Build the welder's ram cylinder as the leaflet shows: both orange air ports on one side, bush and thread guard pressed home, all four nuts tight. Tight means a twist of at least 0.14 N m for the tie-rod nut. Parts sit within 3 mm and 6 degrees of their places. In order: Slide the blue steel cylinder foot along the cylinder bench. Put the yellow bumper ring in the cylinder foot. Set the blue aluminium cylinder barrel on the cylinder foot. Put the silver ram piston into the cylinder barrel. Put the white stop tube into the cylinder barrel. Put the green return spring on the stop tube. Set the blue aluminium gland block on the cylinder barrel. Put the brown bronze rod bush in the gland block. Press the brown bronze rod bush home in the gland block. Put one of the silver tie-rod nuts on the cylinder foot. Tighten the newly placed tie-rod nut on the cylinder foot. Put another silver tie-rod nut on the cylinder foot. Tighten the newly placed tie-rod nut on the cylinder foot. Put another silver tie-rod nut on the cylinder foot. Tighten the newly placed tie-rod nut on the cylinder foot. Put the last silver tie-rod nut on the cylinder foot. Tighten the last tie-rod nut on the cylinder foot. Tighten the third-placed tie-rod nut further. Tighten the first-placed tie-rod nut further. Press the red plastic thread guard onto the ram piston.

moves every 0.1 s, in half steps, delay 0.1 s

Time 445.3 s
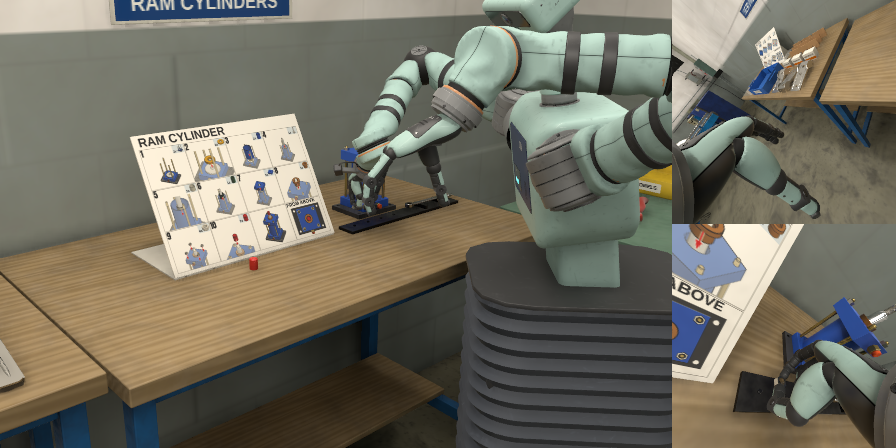C519 R513631653500600500483500599003t515527590i517549592m505537553e552549683 L523567463500600500596500527081t513510603i518411604m503410605e618527451

R506452517500522500500
R510426527500534500500
R511406535500544500500
R512394543500552498500
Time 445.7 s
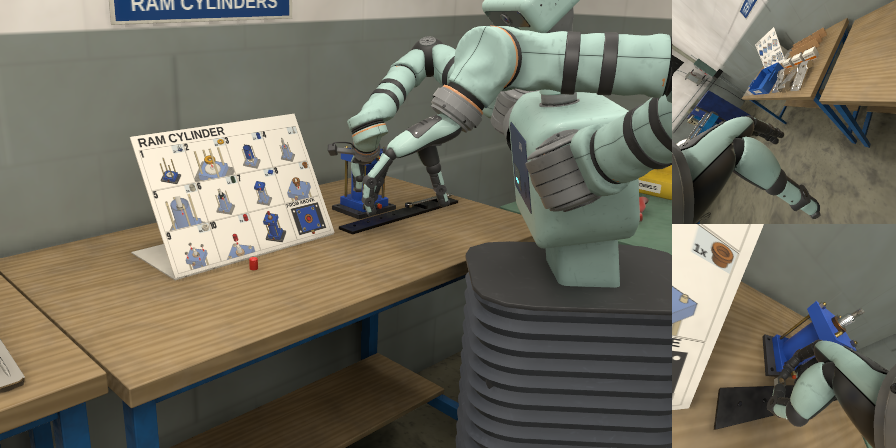C519 R514616658499600500507501600003t515527590i517548592m505538553e559542685 L523567463500600500596500527081t513510603i518411604m503410605e618527451

R512394549500556498500
R519426566502554498500
R523464580502548498500
R520486572502536500500
